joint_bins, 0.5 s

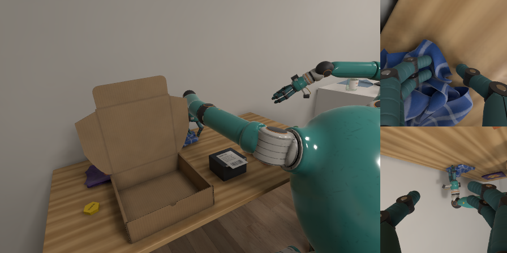R joints 127 93 -69 131 95 -42 -65, 496 -86 1034, 51 66 -56, -79 61 0, 70, tips 0 -44 146, 12 43 146, -12 43 146. L joints 118 47 -81 29 -81 87 -125, 724 297 817, 7 -5 -100, -69 -73 -1, 36, tips 0 27 145, 12 -26 146, -12 -26 146. Torso joints 324. Base. Camera -397 628 1362, 89 -25 -39, -30 -95 -9

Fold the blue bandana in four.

128 128 128 128 128 128 128 142 128 128 128 128 128 128 128 128 128 129 128 128 127 128 129 127 48 128 122 128 128 133 127 128 133 128 128 128 128 128
